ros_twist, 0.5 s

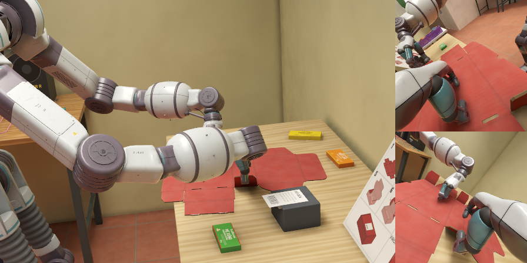R 740 13 65, 2 31 -95, 4 95 31, 24, tips 24 28 131, 25 90 135, 9 54 93. L 632 210 2, 0 -2 -100, 2 100 -2, 26, tips 24 -26 134, 25 -91 135, 8 -54 93. Base. Camera 641 -1610 823, -2 94 -35, 100 -1 -8

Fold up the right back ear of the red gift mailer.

right_twist: {linear: {x: 0.003, y: 0.113, z: -0.011}, angular: {x: -0.23, y: 0.01, z: 0.00}}
right_gripper: {position: 0.024}
right_thumb: {thumb_x: 0.001, thumb_y: -0.003, thumb_z: 0.002}
right_index: {index_x: 0.000, index_y: 0.000, index_z: 0.000}
right_middle: {middle_x: 0.000, middle_y: 0.000, middle_z: 0.000}
left_twist: {linear: {x: 0.000, y: 0.000, z: 0.000}, angular: {x: 0.00, y: 0.00, z: 0.00}}
left_gripper: {position: 0.033}
left_thumb: {thumb_x: 0.000, thumb_y: 0.000, thumb_z: 0.000}
left_index: {index_x: 0.002, index_y: 0.002, index_z: 0.001}
left_middle: {middle_x: 0.000, middle_y: 0.000, middle_z: 0.000}
cmd_vel: {linear: {x: 0.000, y: 0.000}, angular: {z: 0.002}}
